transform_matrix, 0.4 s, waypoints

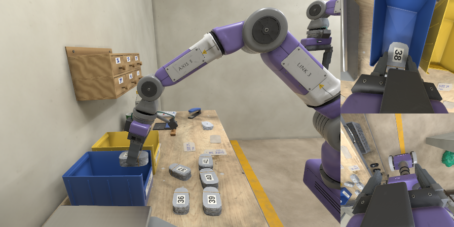R 427 44 1215, 0 0 -100, 0 -100 0, 94. L 52 743 1026, 0 34 -94, 100 -1 0, 49. Camera -478 563 1320, 95 11 -29, 9 -99 -7
right matrix: 1.000 0.000 0.000 0.427 0.000 -1.000 0.001 0.044 0.000 -0.001 -1.000 1.215; gripper: 0.094
left matrix: 0.006 1.000 0.002 0.052 0.940 -0.007 0.340 0.743 0.340 -0.001 -0.941 1.026; gripper: 0.049

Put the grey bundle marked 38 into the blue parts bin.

right matrix: 1.000 0.000 0.000 0.427 0.000 -1.000 0.000 0.044 0.000 0.000 -1.000 1.215
left matrix: 0.006 1.000 0.001 0.050 0.940 -0.006 0.342 0.776 0.342 -0.001 -0.940 0.944; gripper: 0.044
